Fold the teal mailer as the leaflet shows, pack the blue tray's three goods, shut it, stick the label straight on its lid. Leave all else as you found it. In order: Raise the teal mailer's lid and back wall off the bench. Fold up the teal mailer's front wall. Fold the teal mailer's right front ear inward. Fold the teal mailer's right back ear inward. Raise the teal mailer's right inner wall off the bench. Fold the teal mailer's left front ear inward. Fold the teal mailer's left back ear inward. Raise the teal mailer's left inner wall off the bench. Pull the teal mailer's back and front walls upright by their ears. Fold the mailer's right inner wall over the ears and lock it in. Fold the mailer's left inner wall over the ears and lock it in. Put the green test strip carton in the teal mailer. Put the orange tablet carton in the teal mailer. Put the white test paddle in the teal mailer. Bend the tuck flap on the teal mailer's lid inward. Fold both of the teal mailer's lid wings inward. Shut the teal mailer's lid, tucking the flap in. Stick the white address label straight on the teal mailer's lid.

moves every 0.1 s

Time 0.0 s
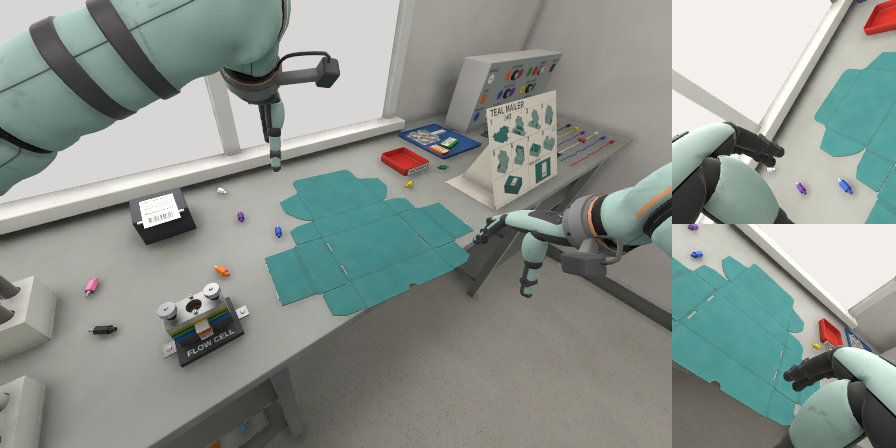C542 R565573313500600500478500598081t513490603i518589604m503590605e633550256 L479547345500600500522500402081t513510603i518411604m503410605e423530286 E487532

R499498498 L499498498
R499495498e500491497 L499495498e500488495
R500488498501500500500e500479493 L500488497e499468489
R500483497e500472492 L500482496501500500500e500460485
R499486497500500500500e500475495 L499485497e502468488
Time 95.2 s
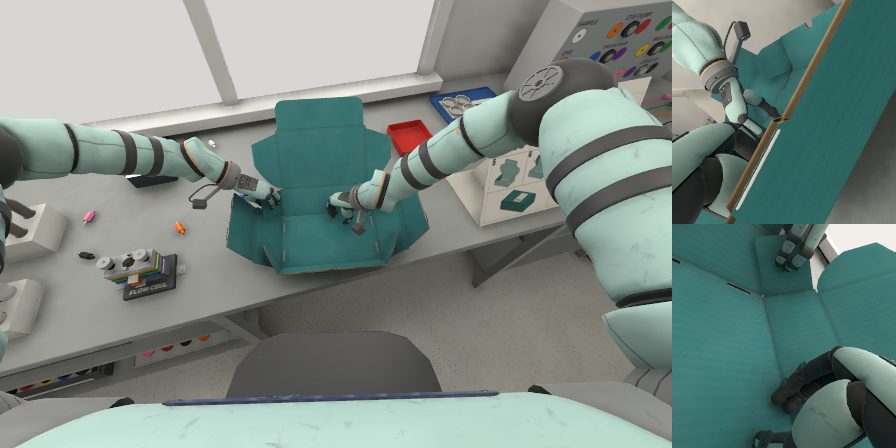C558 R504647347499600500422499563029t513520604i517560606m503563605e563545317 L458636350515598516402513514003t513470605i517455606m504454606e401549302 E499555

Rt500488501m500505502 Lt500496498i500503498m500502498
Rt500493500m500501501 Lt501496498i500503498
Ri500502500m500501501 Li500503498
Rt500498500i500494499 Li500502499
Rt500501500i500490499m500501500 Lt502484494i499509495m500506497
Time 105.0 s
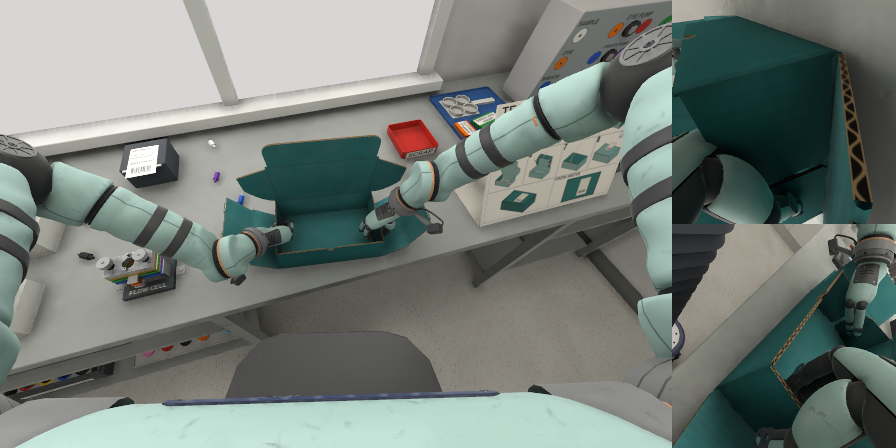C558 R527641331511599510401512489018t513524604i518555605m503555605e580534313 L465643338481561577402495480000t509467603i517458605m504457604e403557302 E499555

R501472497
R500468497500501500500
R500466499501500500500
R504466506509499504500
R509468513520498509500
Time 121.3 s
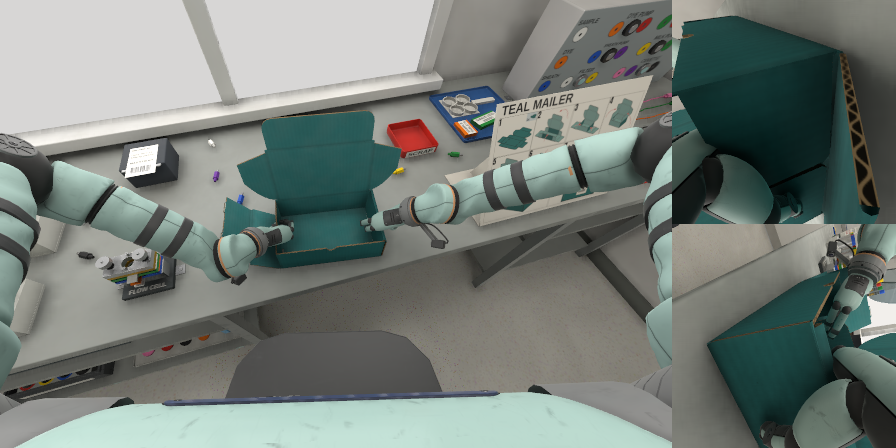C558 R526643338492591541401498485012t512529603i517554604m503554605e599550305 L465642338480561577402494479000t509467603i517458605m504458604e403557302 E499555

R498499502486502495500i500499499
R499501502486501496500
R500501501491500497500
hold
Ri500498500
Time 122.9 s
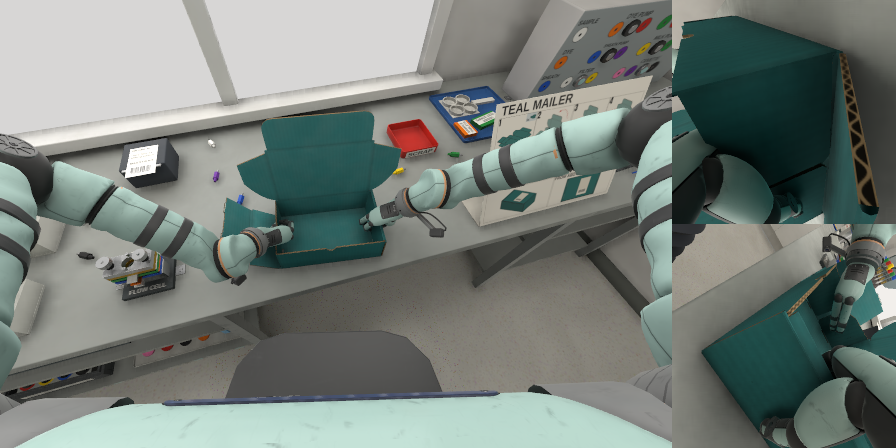C558 R527644338497597526401501486008t513534604i517554604m503554604e593546309 L465642338480561577402494479000t509467603i517458605m504458604e403557302 E499555

Rt506537475i499477490m501485494
hold
Rt506534477i499481491m500488495
R497498499499500502500
R498497499499499504500e514514492
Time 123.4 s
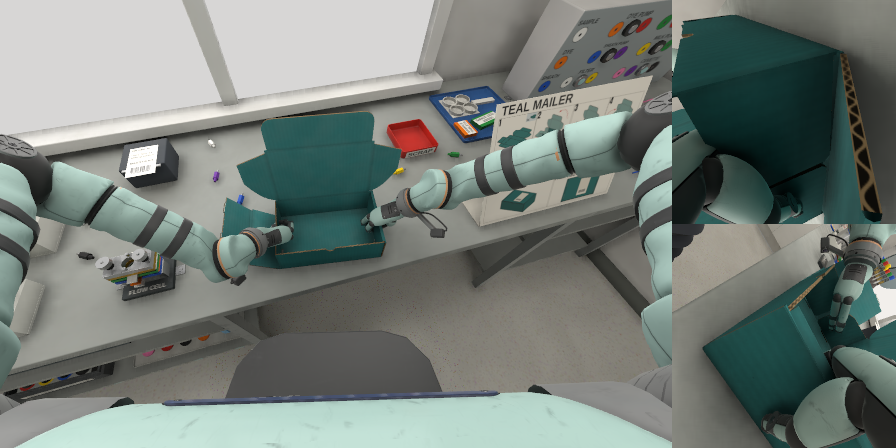C558 R527644338495597525401499487003t514535603i519551603m504551604e594547308 L465642338481561577402495480000t509467603i517458605m504458604e402557302 E499555

R497497500499498507500
R498498500499498506500
R496499500501500497500
R494498500502503489500
R495497500500501498500
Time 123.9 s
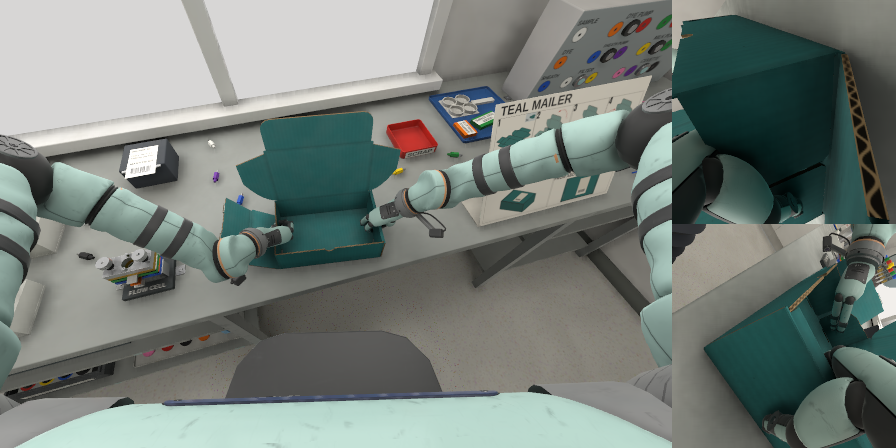C558 R526644338498597526401501487003t513536603i518551604m504551604e593547309 L465643338481561577402495480000t509467603i517458605m504458604e402557302 E499555

R497497500499497510500
R499499500500498507500
R499499500501501498500
R498498501501501496500
hold
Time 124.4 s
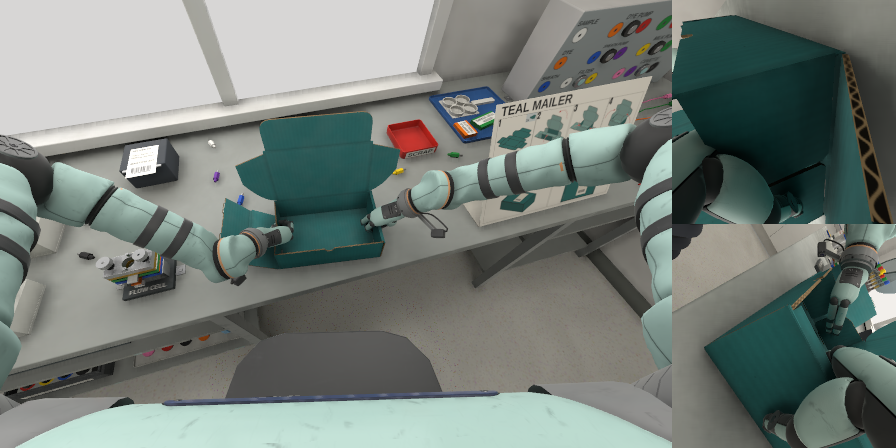C558 R527644338493597525401497486003t513536603i518552604m504552605e597551307 L465643338481561577402495480000t509467603i517458605m504458604e403557302 E499555

R498498500
hold
hold
hold
R497498498507500503500t504530480i498482491
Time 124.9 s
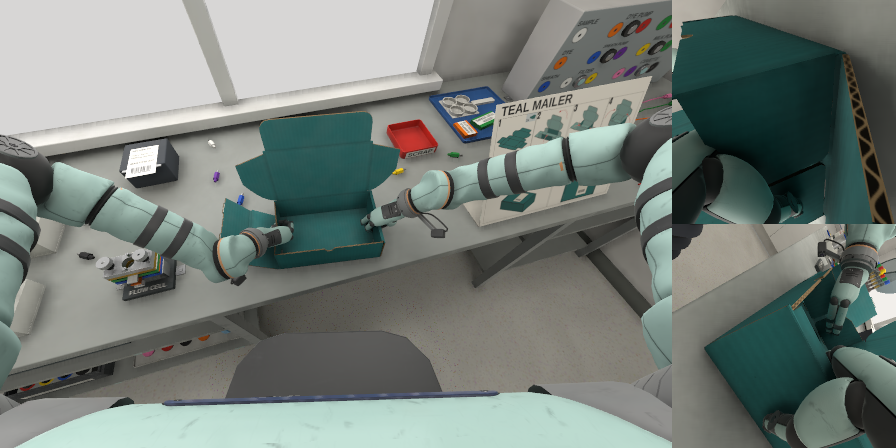C558 R527644338493596527401497486003t513536603i518551604m504552605e597551307 L465643338481561577402495480000t509467603i517458605m504458604e403557302 E499555

R496498496515500505500t503525486i498486494m500490495
R496499495518499506500t502521489i500490496m500492496
R497500496517498505500t502519491i503493498m500494497
R497503497511499503500t500518492i502496499m500496498
R498506497t499517492i500498499m500498499
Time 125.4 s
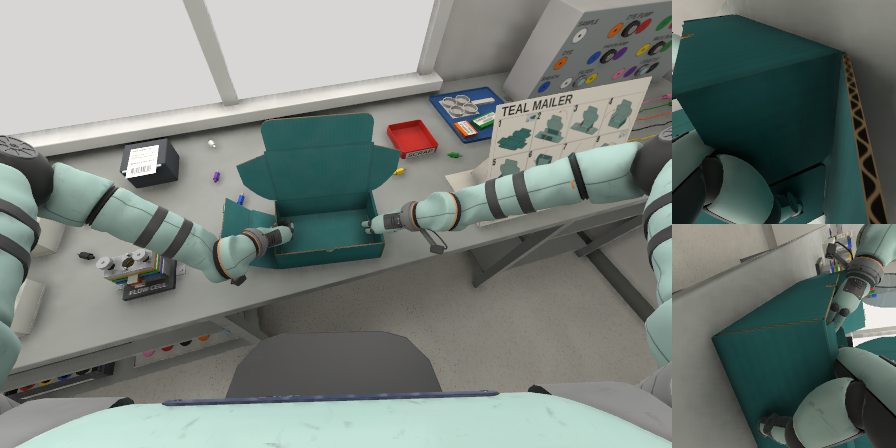C558 R526644338487587548401494484005t515532604i517549603m503550604e601554304 L465643338481561577402495480000t509467603i517458605m504458604e403557302 E499555

R498508497t498517493i500499500m500499500
R499510498t500517493i500498499
R499510498503498502500t500516494
Ri500499500
hold
hold
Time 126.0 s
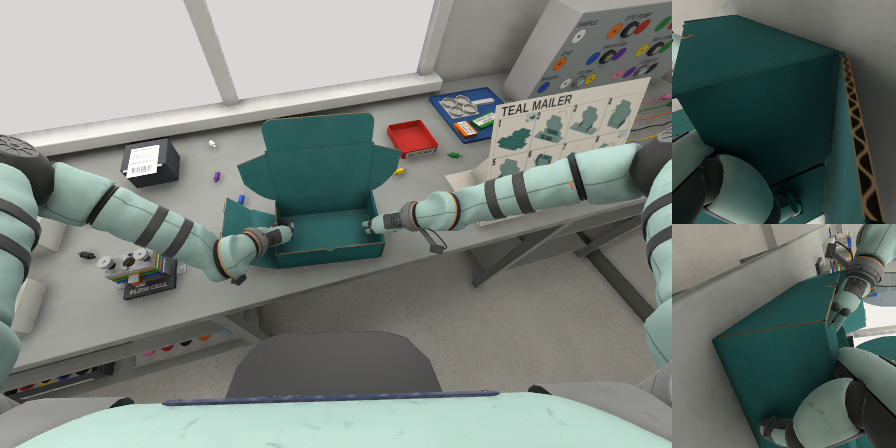C558 R526644338487587547401494485006t514531604i517550603m503550604e602554304 L465643338481561577402495480000t509467603i517458605m504458604e403557303 E499555

R499511498t500515494
R499512498
Rm500500499
R499512499
hold
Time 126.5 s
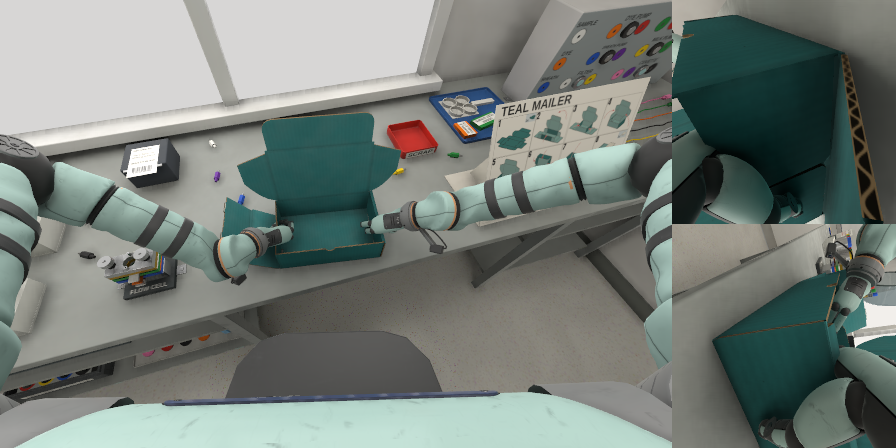C558 R526644338487588547401494485006t513531604i517550603m503550603e601555304 L465643339481561577402495480000t509467603i517458605m504458604e403557303 E499555

hold
hold
Rt501512496i500501500m500500501
R498512498t500511497i500502501m500501501
Rt500509497i500503501
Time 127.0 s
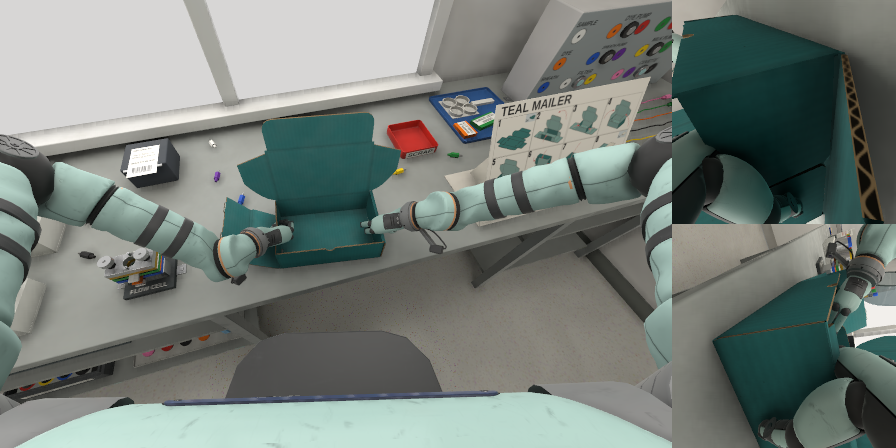C558 R526644338488588547401494485007t513531604i517551604m503551604e601554305 L465643339481561577402495480000t509467603i517458605m504458604e403557303 E499555

Rt500509497
R498513499t501509497i500502500
Rt501508498i500502500m500501500
hold
Rt501508498
Ri500501500
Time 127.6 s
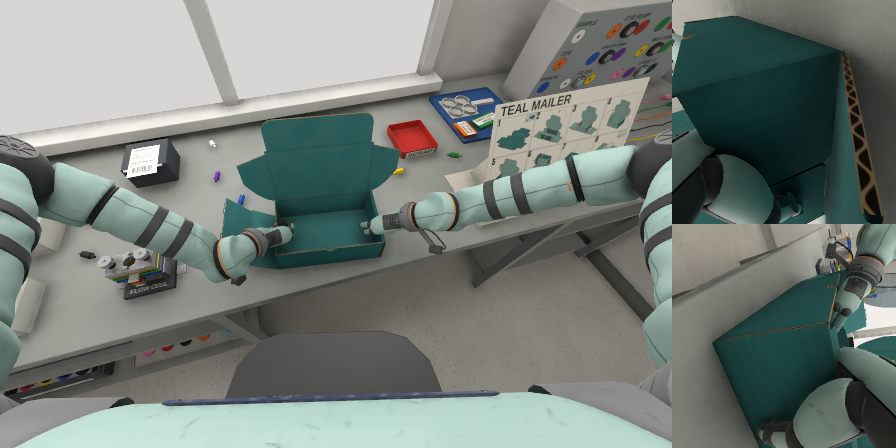C558 R526645338487587547401493484012t512529605i517555604m503552604e601555305 L465643338481561577402495480000t509467603i517458605m504458604e403557303 E499555

hold
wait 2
R500500502500500500500 L500500502500500500500
hold
hold
Rt500507498
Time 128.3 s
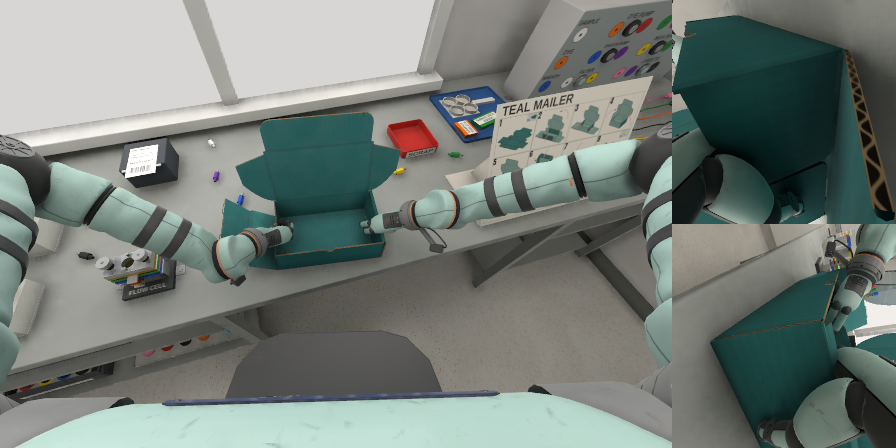C558 R526644337488588545401494485012t513530605i517555604m503553605e601553304 L465642337481561577402495479000t510467603i517458605m504458604e402557302 E499555

hold
hold
R500500499500499500500t500510496i500498499m500497499
R500498498500499499500t502523490i500490497m501493497 L500501501
R499498498499499498500t504535480i499481492m501488495
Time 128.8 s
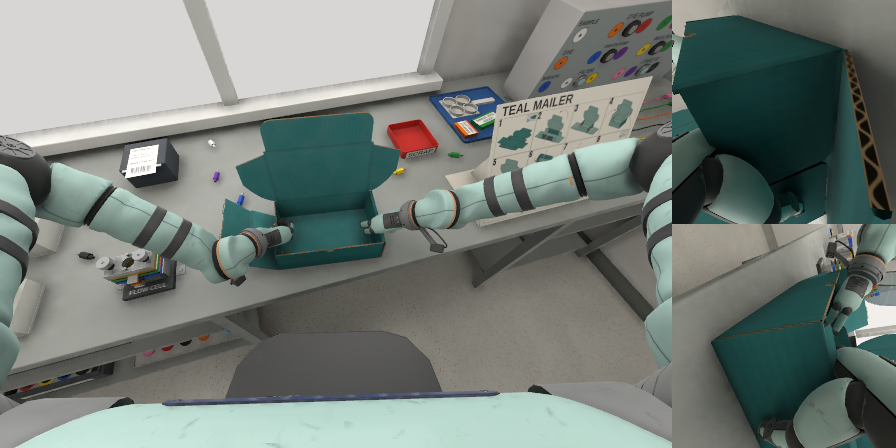C558 R526644337488588545401495484009t513531604i518553604m503552604e600552304 L465642337481561577402495479000t510467603i517458605m504458604e402557302 E499555

R498498499499500499500t505539475i499479491m501487494 L500500501
R498498499500500500500i500483492
L500500500t508463476m500511493
L500499500
hold
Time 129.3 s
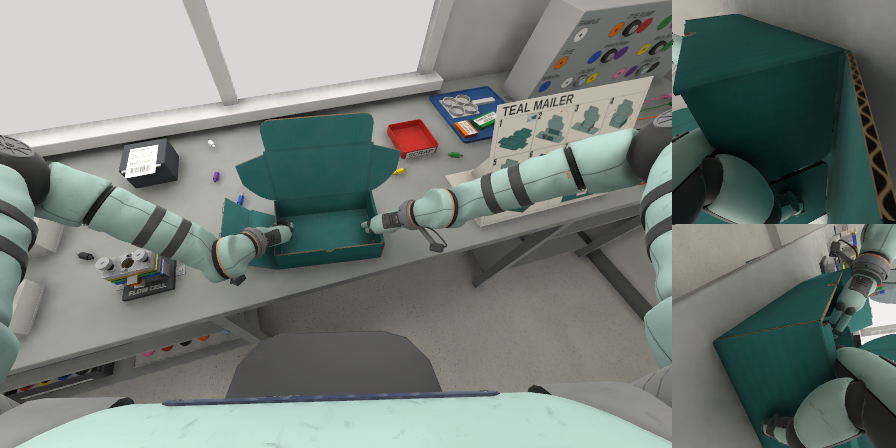C558 R526644337490589544401497485003t512533604i514549602m504549603e598550305 L465642337481561577402495479000t510467603i517458605m504458604e402557301 E499555

hold
hold
R498498499497500500500t504530483i502486494m500492497
R498497500495501500500t501511496i501496499m500497499
R498498499495500500500t500499500i500501500m500501500
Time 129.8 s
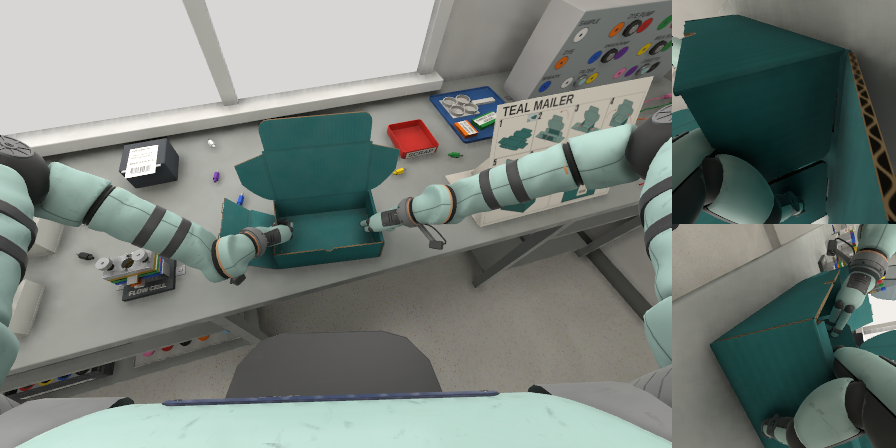C558 R526644337492591540401497486004t512533604i514549603m504550604e597549306 L465642338481561577402495479000t510467603i517458605m505458604e402557301 E499555

R499499499495500500500t500499500i500501500
Ri499501500m500501500
Rt500501499
Rm500498500
Rt501503499
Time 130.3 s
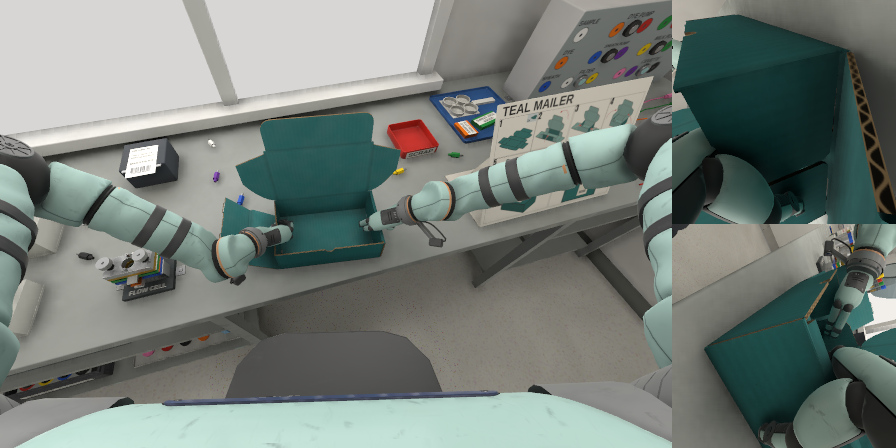C558 R526644337491593536401496486009t512529604i514551603m504551604e597550306 L465642338481561577402495480000t510467603i517458605m505458604e402557301 E499555

hold
Rt501504499
Rt501505498m500498499
R500499498
Rt501505498i500501499
Rt501506498
Rm501498500 Lt507463476
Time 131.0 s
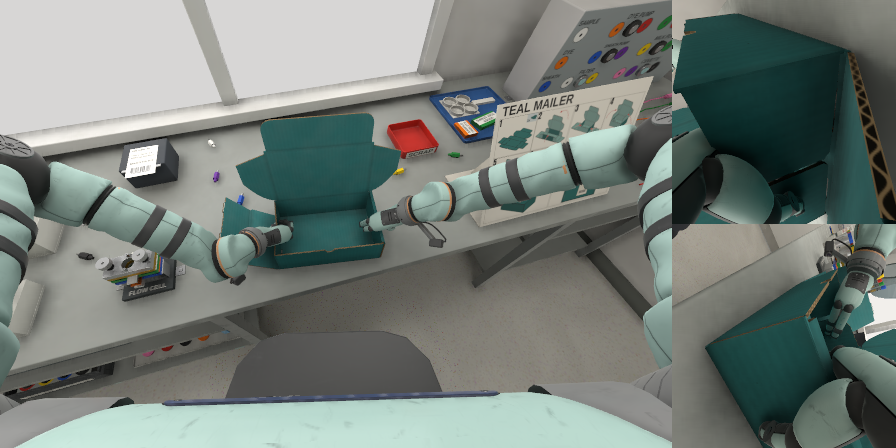C558 R526644337491593536401496486008t513530604i514551602m503550604e597550306 L465642338481561577402495480000t510467603i517458605m505458604e402557301 E499555

Rt501503499i504505502m500501501
Rt501509497i503500502m500499500
Rt502515494i503495500m500496498 L500500499498500500500
Rt501516494 L500500499497500500500
Rt501513495 L500500499497500500500
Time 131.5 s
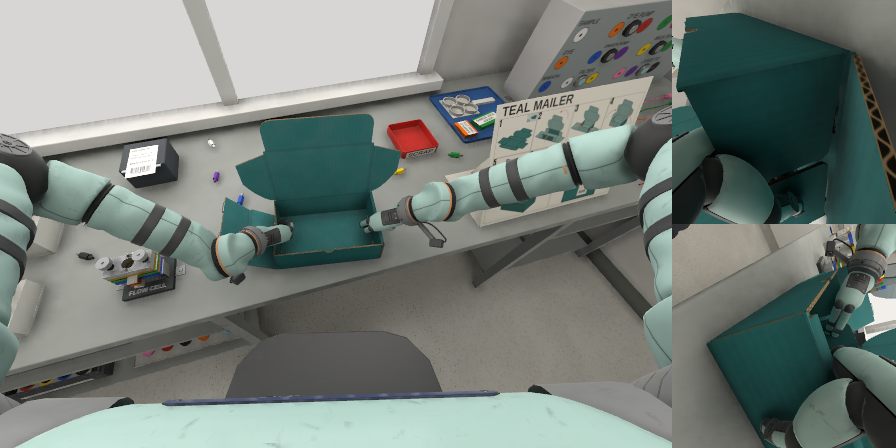C558 R526644337492593536401496486005t513532603i518550603m504550604e597550306 L465642338481563576402495480000t510467603i517458605m505458604e402556301 E499555

Rt500509497i500498499m500497499
Rt500506498i499500500m500498500 L500500499
Rt500505499i500501501
Rt499503499i500502501m500500501
Rt499502500i500503501
Rt499500500i500503500m500501500 L500500499499500500500
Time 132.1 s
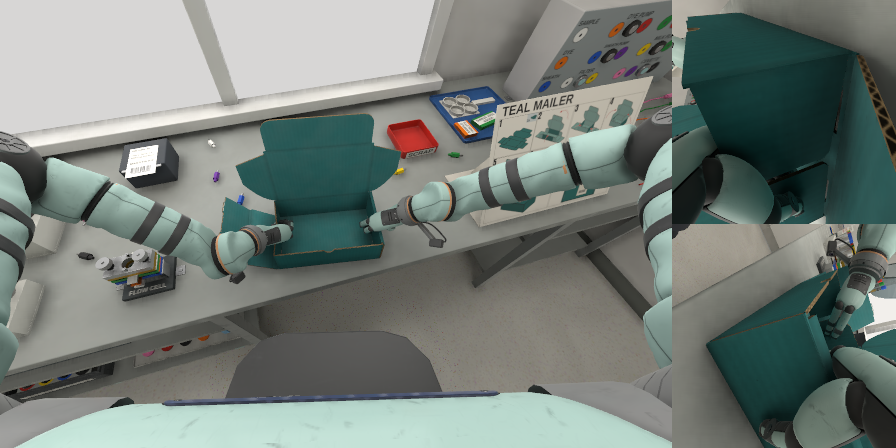C558 R526644337492593536401496486008t513531604i518552604m504551605e597550306 L465642338481564575402495480000t510467603i517458605m505458604e402555302 E499555

Rt499499500i500503500 L500498500497500500500
hold
R500499499i500502501
Rt500503499i500499500m500498499 L500499499499500501500
Rt500508498i500497499m500497499
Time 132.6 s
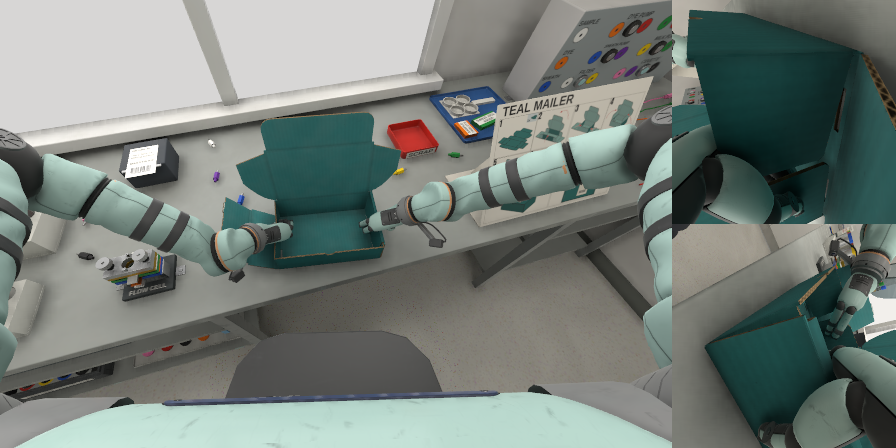C558 R526644337491593536401496486012t513529604i518555605m504552605e597550306 L465642338481566573402494480000t510467603i517458605m505458604e403554302 E499555

Rt501509498i500495499m500496499
L501499500502500500500
L500499500506500501500
Rt500505498i500499500m500498499 L500499499507500501500
Rt500502499i500501500
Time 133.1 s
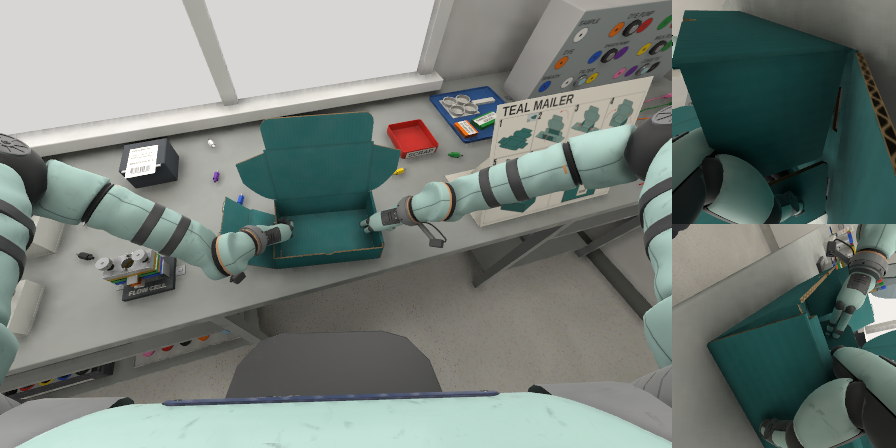C558 R526644337492593536401496486007t513531604i518551604m503551605e597550306 L465642338481562576402495479000t510467603i517458605m505458604e402556301 E499555

Rt500501500i500502501m500499500
Rt500501500i500503501 L500499499
Rt500501500m500499500
Rt500501500i500502500m500500499
hold
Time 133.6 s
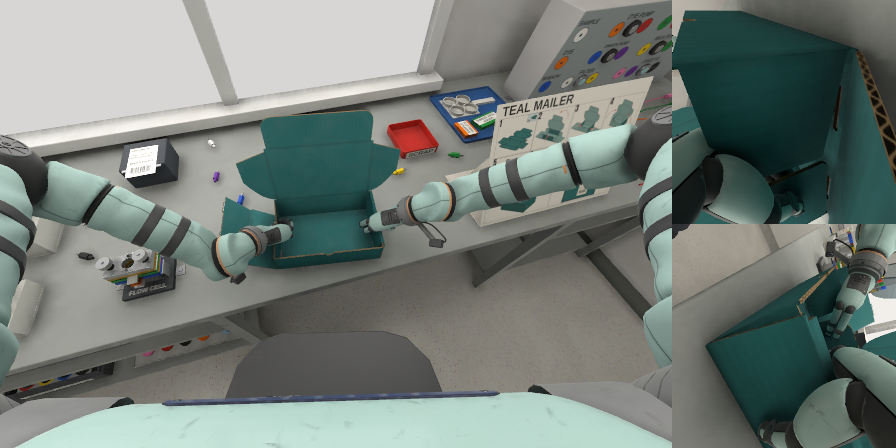C558 R526644336491593536401496486010t513530604i518554605m503551605e597550306 L465642338481561576402495479000t510467603i517458605m505458604e402556301 E499555

Rt500501500m500501500 Lt502479491i499513494m500506497
Rt500500499i500501500 Lt501500500i500501500m500501500
Rm500499500 Lt500501500i500499500m500499500
Lt500501500i501499500m500499500
Rt500502500i500499500m500498500 Lt500501499i500498499m500498499
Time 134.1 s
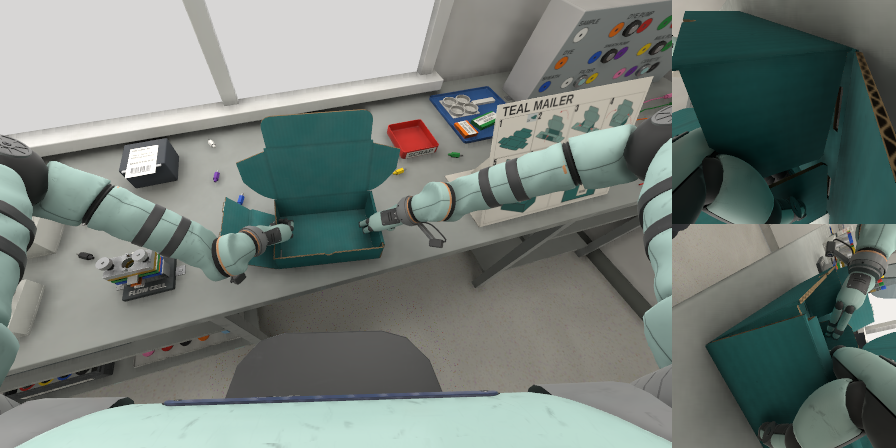C558 R526644337491593536401496486013t512529604i518556605m503553605e597550306 L465641338481561577402495479001t510470604i517456605m505456605e402557301 E499555

Rt501506499i500497499m500496499 Lt501501499i500498499m500497499
Rt501511497i500494498m500495498 Li500498499
Rt501512496i500494498m500494497 Li500498500
Rt500507498i500497500m500497499 L500500500t500501500
Rt500503499i500501501 L499501502
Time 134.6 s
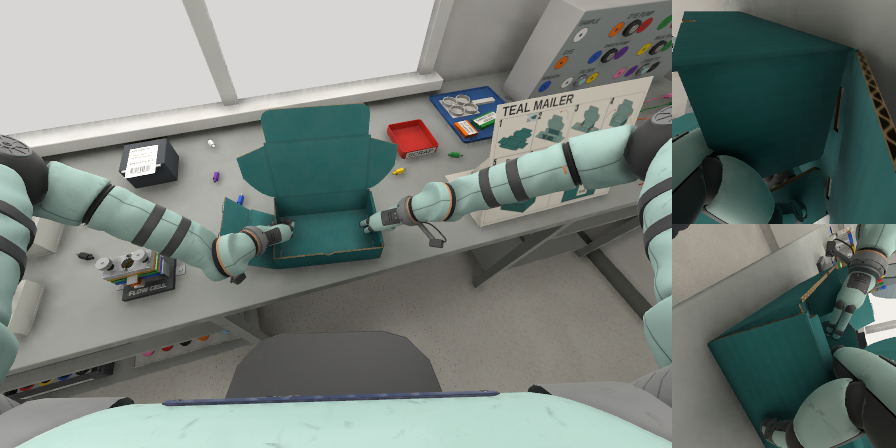C558 R526644337492593536401496486006t513532603i518551604m503550604e597550306 L465642338481561577402495479005t510472603i517454604m505453604e402557301 E499555

Rt500501500i500502501m500499500 L499502503
Rt500501500i500503501 L499502503
Rt500499500 L499502503
Ri500502500m501500500 Lt500499500
hold
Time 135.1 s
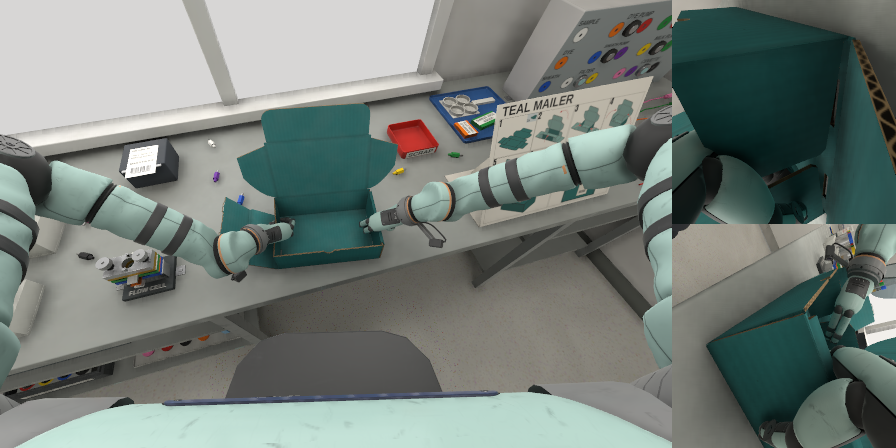C558 R525644337491593536401496486010t512530604i518554605m503551605e597550306 L465643339481562576402495479006t510472603i517454604m505453604e403557301 E499555

Ri500501500 Lt501498499
Ri500501500 Lt501497499
Lt503502501i500502501m499502501
Lt502503502
Rt500501500m500498499 Li500503501
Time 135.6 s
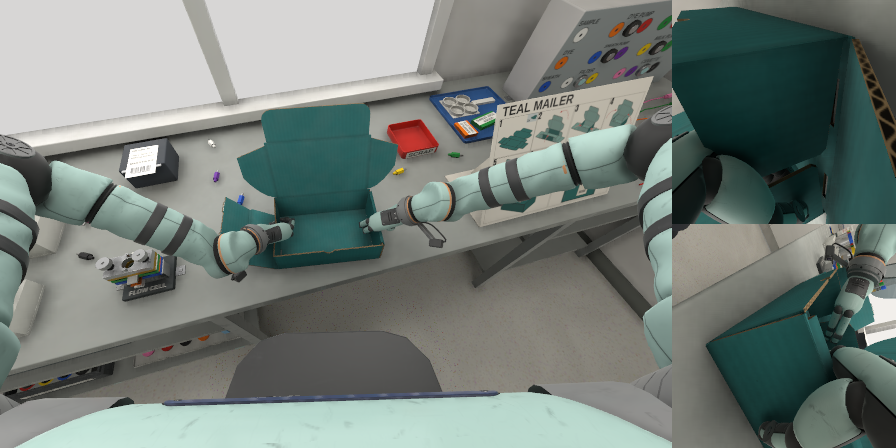C558 R526644337491593536401496486011t513530604i518555605m504552605e597550306 L465643339481562576402495479006t512473604i517454605m504454605e403557301 E499555

Rt501503500i500499500 Li500504500m499504501
Ri500498500m500497499 Lt501490497i500506497m500502499
Lt503475490i499515492m500506496
Ri500499500m500498500 Lt505464480i498521486m501509493
Rt500501500 Lt506464478i498523484m501510493
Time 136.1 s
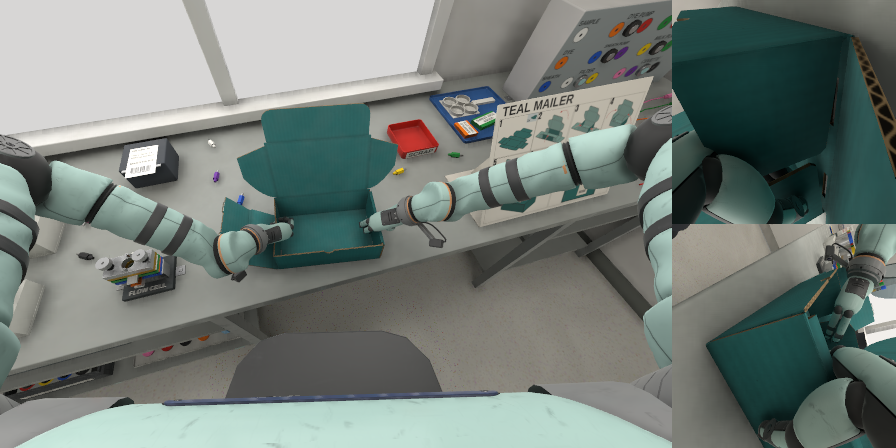C558 R526644337491593536401496486009t513530604i518553605m504551605e597550306 L465643339481562576402495479000t513469603i517459604m504458603e403557301 E499555

Ri500501500 L500500499i498524484m500510494e503500502
L500500498499500500500
Rt500501499m499499499 L500501498498500500500
Ri500501500 L499501498497500500500
Rm500499500 L499502498497500500500
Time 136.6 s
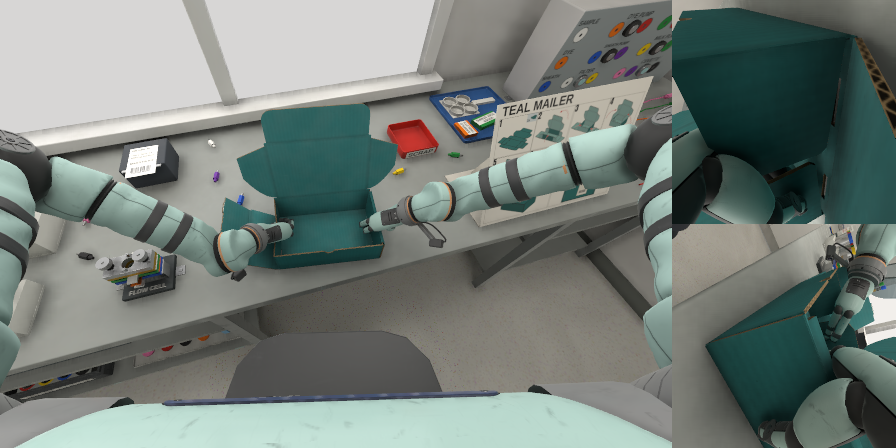C558 R526644337491593536401496486011t513530604i518554605m503552605e597550306 L465643339481564575402495480000t512468603i517459604m505459603e403555302 E499555

Rm500499500
hold
Rt500501500
hold
R500499499501500500500t500504499i500498500m500497499
R500498497504500501500t501509497i500495499m500496498
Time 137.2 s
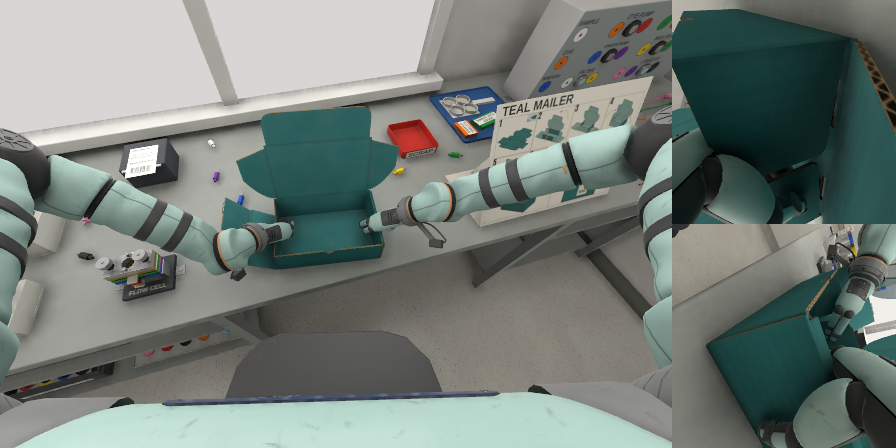C558 R526644337491592538401496486010t513530604i518554605m503551605e597550306 L465643339481565574402494480000t513468603i517459604m505459603e403555302 E499555

R500498496506500502500t501514495i500492497m500494497
R500498497507500502500
R500498498507499503500i500495499
R500499498507499503500i499497500
R500500498506499503500
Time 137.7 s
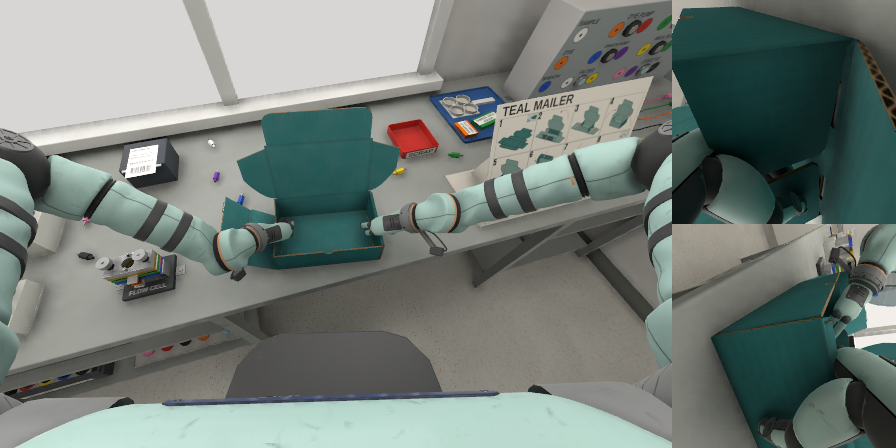C558 R526644336488587548401494485005t514531604i518549604m503549604e601552304 L465643339481565574402495480000t513468603i517459604m505459603e404555302 E499555

R500503498505498503500t499513495
R501506498504498503500i500498499
R501508498t498514495i500499499m501497499
R501510498t500514495i500498499m501498500
R501512498
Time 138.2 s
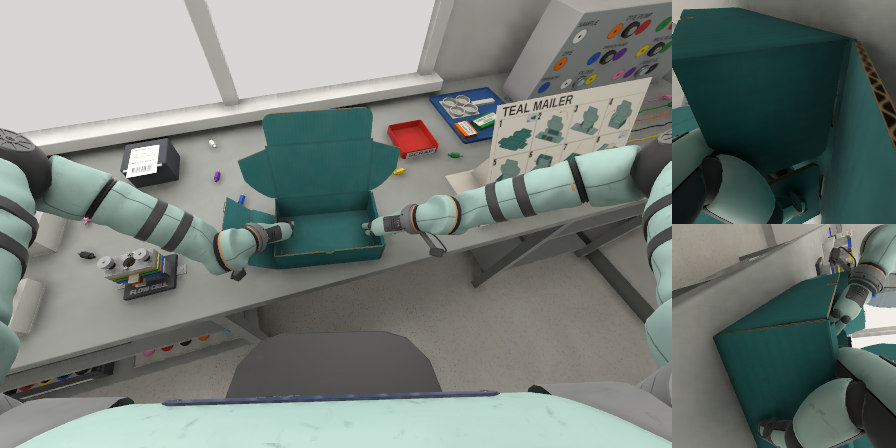C558 R526644337487586549401494485005t514531604i517549603m504549604e602555304 L465643340481565574402495480000t513468603i517459604m505459603e404555303 E499555

R501512498
hold
hold
hold
R498507496504499501500t502523489i500491496m500494497 L501500500
R499503496504501499500t505535479i500482491m500489494e490495507 L501499502
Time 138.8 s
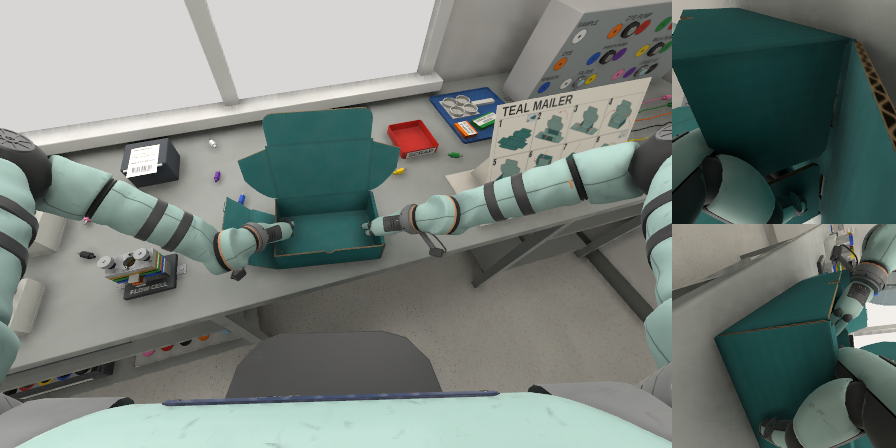C558 R526644337489587549401495486005t513532604i517549603m504549605e600553305 L465643340481565574402495480000t513468603i517459604m505459603e404555303 E499555

R499502500504502498500t506537476i499481490m500488494 L501499508500501500500
R499501507504504497500t506537476i500480490 L501499516500503500500
R500501515504505498500m501488494 L501499525501504500500
R501501522503505500500 L502500532500505500500e511495506
R502501523502504501500m501487493 L503500532500505500500
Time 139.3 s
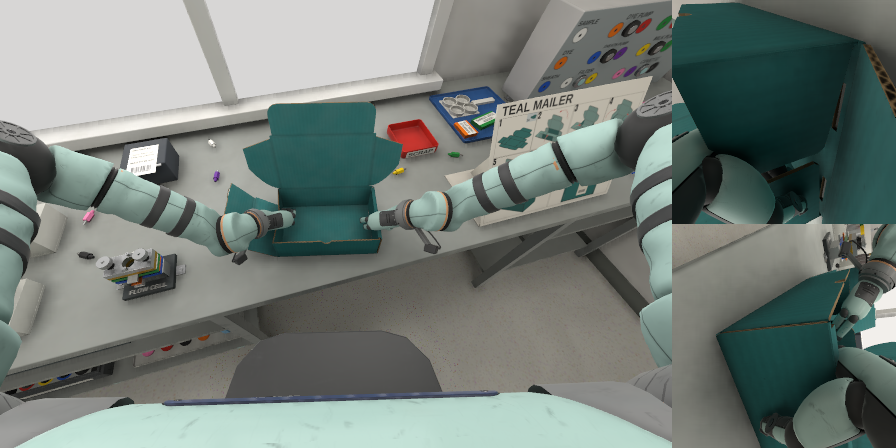C558 R526644342497586551400500494003t514533603i517549604m504549605e594548309 L466643350486565575401495486000t513468603i517459604m505459603e406553304 E499555

R502501520502504501500t504535477i499479489 L503499527500504501500
R502501513502503500500 L502499518
R501501508 L501499511500502500500
R500501504502501500500 L500499505
hold
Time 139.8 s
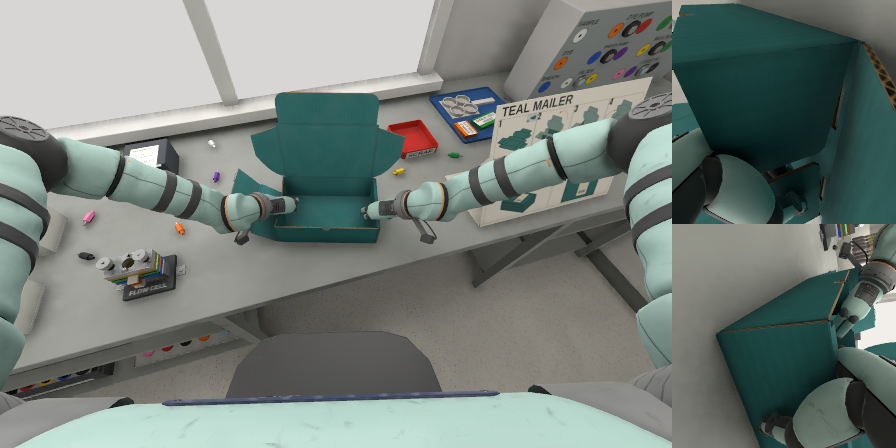C558 R527644348499586551400500499003t514533603i518549604m505549604e592549309 L467643359489565575401494491000t513468603i517459604m505459603e408554305 E499555

hold
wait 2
R500502500 Lt504473487i498519489m499507497
R500503500 Lt501490497i499507497m500502499
R500504500 Lt500501500i500499500m501500500
L500498500t500501500i500499500m502499500
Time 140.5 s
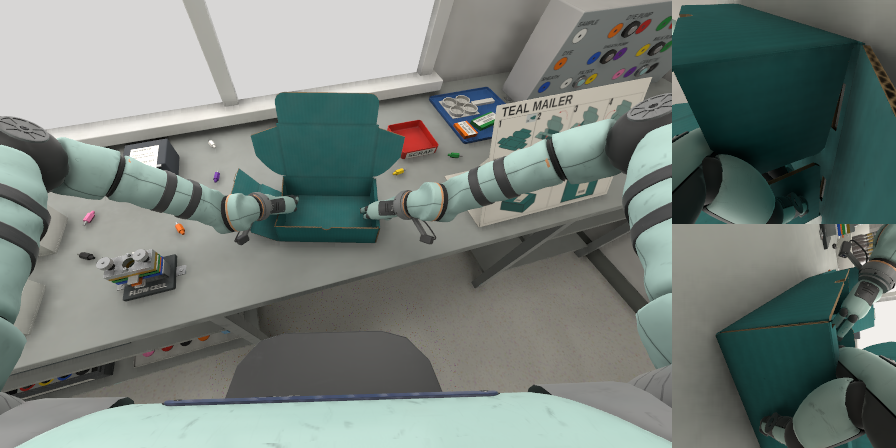C558 R527644348499586551400499499003t514533603i518549604m505549604e592549309 L467643359489565575401494491000t513470604i517458604m505458603e408554305 E499555

L501492497t500501500i501498500m500498500
L501483494t500501500i500498500m500497500
R500504500 L502473491t500505499i500492500m500493500e498476500
L501465490t500507500i500490500m500491501e498468499
L497459491498500499500i500491501m499492502e490462493
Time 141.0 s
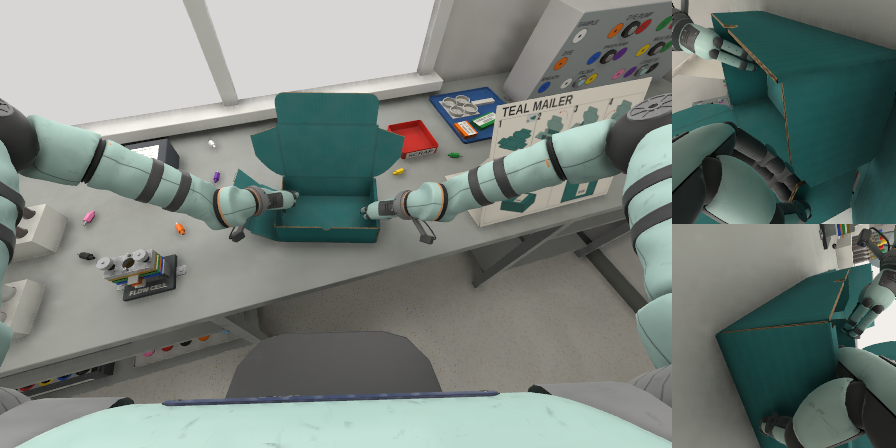C558 R527644348499586551400499499003t514533603i518549604m505549604e593549309 L467632355489565575401494491011t513475603i517452604m505452603e407543305 E499555

L489456491493501497500t500503501i500494501m499494502e482459485
L475466493485503493500t500499501m499497501
Rt505536476i498480490 L463479496478504490500m499498500
L455487497475505489500
L451488497474505489500
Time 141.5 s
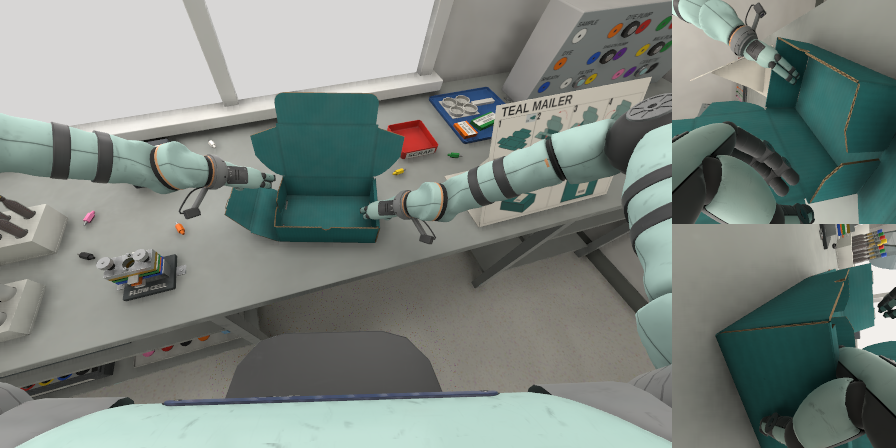C558 R527644349499586551400499499003t514533603i518549604m505549604e592549309 L453618352503585553400506496018t513476604i517446605m504446605e388535290 E499555

L451489497474505489500
L454491497475505488500
L458502498479504487500
L462517499484503486500
L473534500490502487500
